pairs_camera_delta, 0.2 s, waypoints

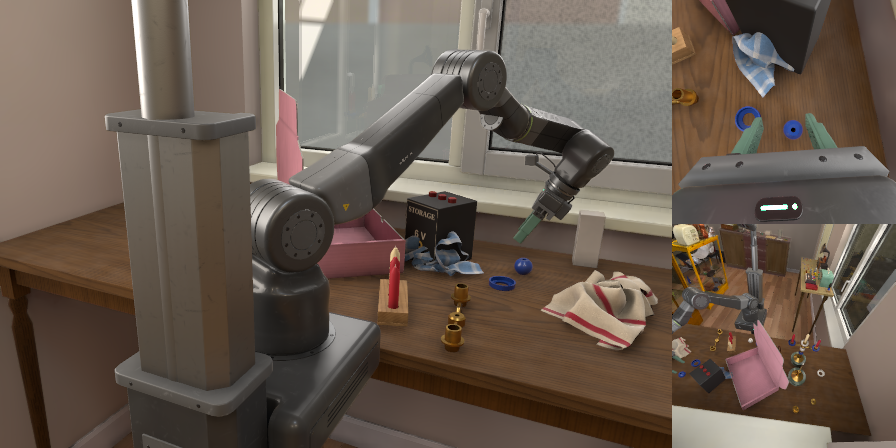R 429 19 1285, -47 74 47, 43 -27 86, 61. Base. Camera 1373, 2 -95 -31

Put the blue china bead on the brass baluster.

position x=+17 y=+29 z=+18 rotation rx=+0.9 ry=+5.9 rz=+3.5 | base forward=+0 left=-1 turn_left=+0.0
